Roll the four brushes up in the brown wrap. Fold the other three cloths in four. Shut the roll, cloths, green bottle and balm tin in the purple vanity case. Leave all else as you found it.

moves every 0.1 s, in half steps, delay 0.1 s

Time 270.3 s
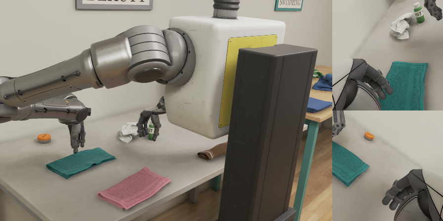C519 R492650603495600494423500564045t514521634i525581635m506581635r489581632e601619597 L427653573508600494494495400044t514479634i525419636m507419635r488418631e399577468

R533494515502494501500 L522502530500532500500
R530494516499494502500 L525506533500534500500
R530494516499492502500 L526508538497534501500e504466573
R531496514501492503500 L529512539497534501500e509468581
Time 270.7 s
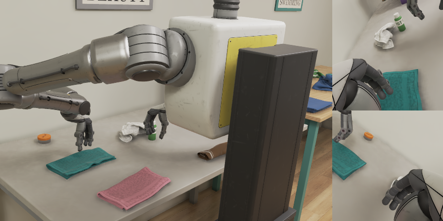C519 R498649607494600494420499560045t514521634i525581635m506581635r489581632e610613599 L432654580506600492470494405044t514479634i525419636m507419635r488418631e400571481

R531496514501494503500 L531514540497534501500
R529494516501494503500 L529516539497534501500
R527494513501492503500 L529514539497534501500
R523494512499494502500 L528514536499532502500
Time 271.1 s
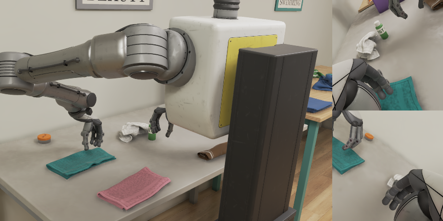C519 R504648610492600495417497556045t514521634i525581635m506581635r489581632e618608600 L438658589502599489447491415044t514479634i525419636m507419635r488418631e404568497

R522494509499494502500 L529514535499530502500
R518494508501494503500 L526514530497526501500
R515496505501496503500 L523512526498522499500
R511498504499498502500 L517510520500518500500
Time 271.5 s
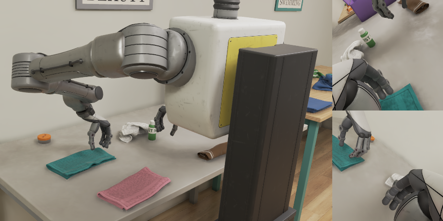C519 R509648613491599494415495552045t514521634i525581635m506581635r489581632e623603600 L444661597499599487431490429044t514479634i525419636m507419635r488418631e411571508

R508498502499498502500 L512508514499514502500
R504498499500498500500 L506504506499508502500
hold
L501498496
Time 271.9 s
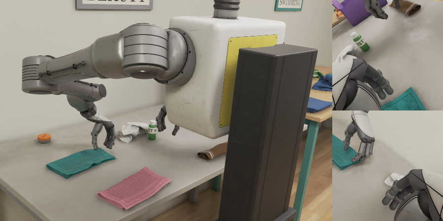C519 R509648613490599494414495551045t514521634i525581635m506581635r489581632e625602601 L445663598498599487427489432044t514479634i525419636m507419635r488418631e414573511

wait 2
R501498498
hold
L499496496
hold
L499498496
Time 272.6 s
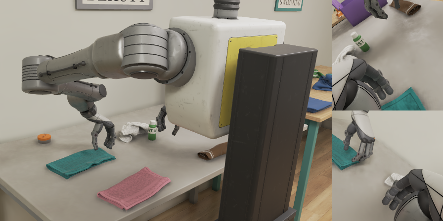C519 R509648613490599494414495552045t514521634i525581635m506581635r489581632e625602601 L445662598498599487427489432044t514479634i525419636m507419635r488418631e413572511

hold
hold
L501502498503498499500t500501500i500499500m500499500r500499500
L503508499t500502500i500498500
L503514499501496498500m500498500r500498500
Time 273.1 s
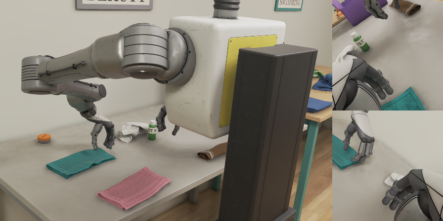C519 R509648613490599494414495552045t514521634i525581635m506581635r489581632e625602601 L445663598499599488428490432045t514480634i525419636m507418635r488418631e413573510

L504514501501496498500m500499500e509508505
L502514501503496499500t500501500i500499500m500499500
L502514501
L501516496
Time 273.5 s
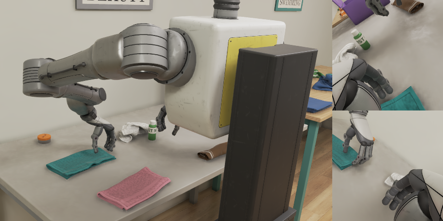C519 R509648613490599494414495552045t514521634i525581635m506581635r489581632e625602601 L446667599500599488430492430048t513481634i525417636m507417635r488416631e415575511

L501512496
L501510496
L501508498
hold
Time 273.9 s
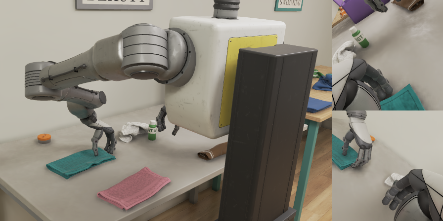C519 R509647613491599494414495552045t514521634i525581635m506581635r489581632e625602601 L446669599500599489429492430049t513482634i525417636m507417635r488416631e416577511

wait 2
Lt500499500i500501500m499500500r500501500
L497502495t500498500i500502500m500501500r500502500
L497502495497498501500t500495499i500503499r500505500
L496500492t501490499i499505499m500502500r500506500
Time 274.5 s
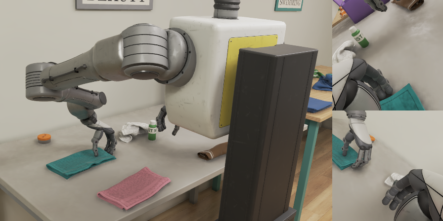C519 R509648613490599494414495552045t514521634i525581635m506581635r489581632e625602601 L446670599500599489430492429047t513481634i525418636m507417635r488417631e416577511

L496500492497500503500t501483497i499509498m500505499
Lt501480496i499511498m500507499
L498500493t501483496i500510498m500507499r500503500
L498500493499500502500t500489497i500507499m500506499r500505500
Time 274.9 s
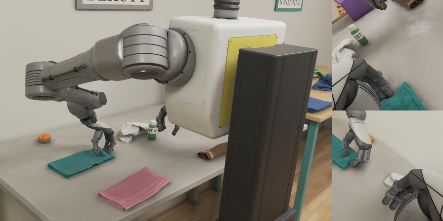C519 R509648613491599494414495552045t514521634i525581635m506581635r489581632e625602601 L445670598499599487430490429022t516464631i524429633m507423634r488423631e416577511

L498500493497500503500t499495499i500504500m500505500r500506500
L497498495t498500501i500501501r500505500
L497498495497500501500t498501502r500504500
L496498494499500502500t499501501i500501500m500502500r500504500
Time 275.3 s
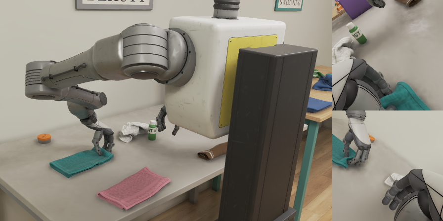C519 R509647613490599494414495552045t514521634i525581635m506581635r489581632e625602601 L445670597497599485430487430012t517459631i524432634m507429634r488429631e416576512

L496498492499500502500t499501501m500502501r500504500
L496498492499500502500t499500500i500502500
L497498495497500501500t499497499i500504500m500503500
L497500495497500501500t500494498i500505499m500503499r500502500
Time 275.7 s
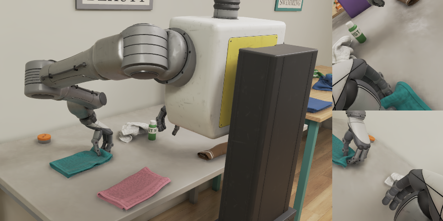C519 R509647613491599494414495552045t514521634i525581635m506581635r489581632e625602601 L444670596496599484430486430012t517460632i524433634m507430634r488433631e415576512

L499500496499500502500t500489497i499507498m500505499
L497498495499500502500t500489497i499507498
L497498495t500489496i499507498m499504499r500502500
Lt500489496i499509498m499505499r500502500
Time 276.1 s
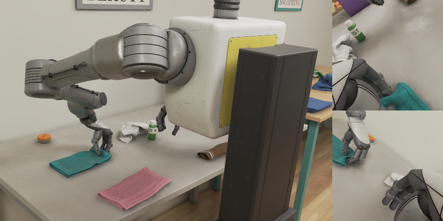C519 R509647613490599494414495552045t514521634i525581635m506581635r489581632e625602601 L443670596495598483430484430006t518457631i524435634m507433634r488435631e415575512

L499500496t500489496r500502500
Lt500489496r500502500
Lt500488495i499509497m500505498r500502500
L499500496t500487495
Lt501487495
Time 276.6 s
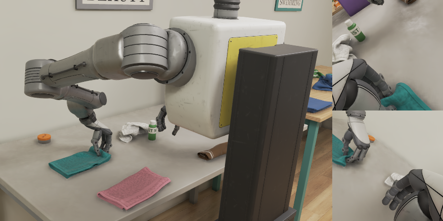C519 R509648613490599494414495552045t514521634i525581635m506581635r489581632e625602601 L443670596495598483430484430005t518457632i524436634m506435634r488438632e415575512

L499498496t500487495
L499498496t501487495r500501500
L499500496t501487495
L499500496t501487495i499510497
Lt501487495
Lt501487495
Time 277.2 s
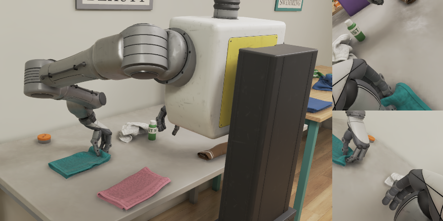C519 R509647613490599494414495552045t514521634i525581635m506581635r489581632e625602601 L443670596495598483430484430005t518457632i524436635m506435635r488438632e415575511

Lt501487496m500505499
Lt501487496r500501500
Lt501486495
Lt501486495i499511497m500506498r500502500
Lt501486495
L499494496t501486494
L496486492503500497500t501485494i499511496m500506498r500502499
L495478490506500496500t501484494
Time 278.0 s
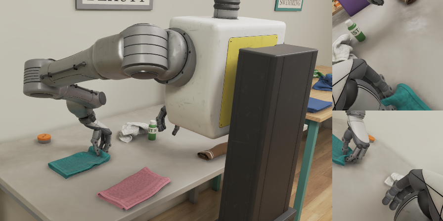C519 R509648613490599494414495552045t514521634i525581635m506581635r489581632e625602601 L443669595496599484430485430004t517457632i525437635m506436635r488440632e414575510

L495472490508498494500t501485494e483488482
L495470490508498494500t501484494i498511496m500506498
L494472492506500494500t501484494
L496478492504500493500t501484494i498512496
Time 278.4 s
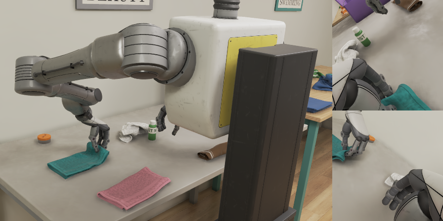C519 R509647613490599494414495552045t514521634i525581635m506581635r489581632e625602601 L441663594500599489430492429004t518457632i525437635m507436635r488441631e410572506

L496484492504500495500t501484494r500501500
L499490496503500497500t501484494m499507497
Lt501484494
Lt501484494i498513495
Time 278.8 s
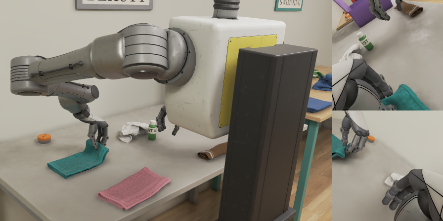C519 R509647613490599494414495552045t514521634i525581635m506581635r489581632e625602601 L441661594502600491430495429004t518456633i525437636m506436635r488442631e409572504

L499498496t501484494
L499496496t501484494
L494488487503498497500t501484493
L485476481506498494500t501484493
L480470472509498492500t501484493
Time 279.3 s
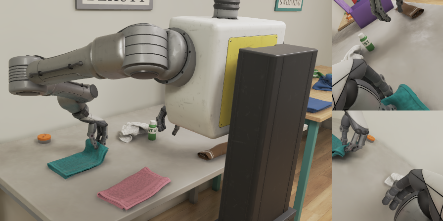C519 R509648613490599494414495552045t514521634i525581635m506581635r489581632e625602601 L440659592504600493431498428003t518456633i525437636m506436635r488442631e407571500

L476470469509496490500t501484494
L475474467510496489500t501484494
L475478467512496489500t501484494e481500448
L474484464511496491500t501484494
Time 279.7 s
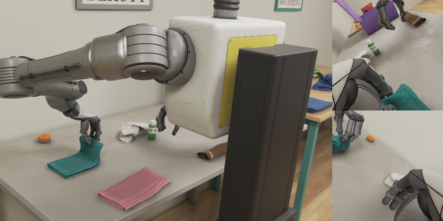C519 R509647613490599494414495552045t514521634i525581635m506581635r489581632e625602601 L435654586511599501433508426003t518456633i525437636m506436636r488442631e402570489

L474484464511496491500t501484494
L474488462510498489500t501484494
L474492464510498489500t501484494r500501500
L474500464512496489500t501484494
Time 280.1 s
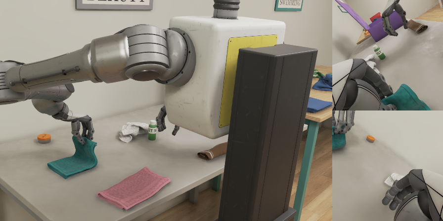C519 R509647613490599494414495552045t514521634i525581635m506581635r489581632e625602601 L429651579518598509436519426003t518456633i525436636m506436636r488442631e399573477

L476504465512496489500t501484494
L476508465512496489500t501484494
L474512464512496489500t501484494
L477514467511498491500t501484494
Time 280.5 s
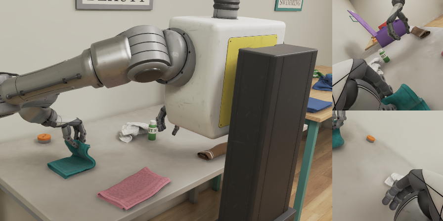C519 R509647613490599494414495552045t514521634i525581635m506581635r489581632e625602601 L423653572526595519440531426003t518455633i525436636m506436636r488443631e400579466

L480512470511498491500t501484494m500508497e509528471
L483512475509498492500t501484494
L487510481508498494500t501484494i498514495
Lt501484493
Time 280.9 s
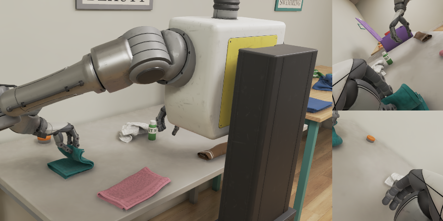C519 R509647613491599494414495552045t514521634i525581635m506581635r489581632e625602601 L420655568530592525443538428003t518455633i525436636m507436636r488443631e402584460

Lt501484493
L503498499t501484494r500501500
Lt501484494
Lt501484494
Lt501484493
Lt501484493
L499500496503500499500t501484493
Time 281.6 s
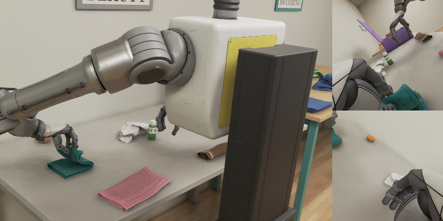C519 R509647613491599494414495552045t514521634i525581635m506581635r489581632e625602601 L420656568530592525443539428003t518455633i526436636m507436636r488444631e402585460

L496504492506500496500t501484494i497515495
L495510488511498493500t501484494
L492514485513498492500t501484493
L492518485516498490500t501483493m500509496
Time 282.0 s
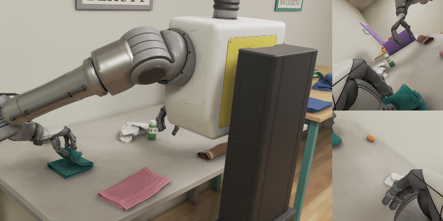C519 R509647613491599494414495552045t514521634i525581635m506581635r489581632e625602601 L419658566534589532445546430003t518455633i525436636m507436636r488444631e405590457

L494518485516498490500t501483493
L495518488516498490500t501483493
L495516490513498492500t501484493m499509496
L497518491513498492500t501484493
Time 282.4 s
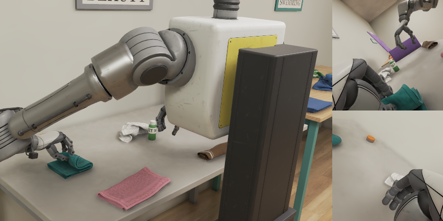C519 R509647613491599494414495552045t514521634i525581635m506581635r489581632e625602601 L418661564539582541450557435003t518455633i525436636m507436636r488444631e410598455

L496516492513498492500t501484493
L498516493511498491500t501484494
L498512493508498494500t501484494
L500508494506500496500t501484494
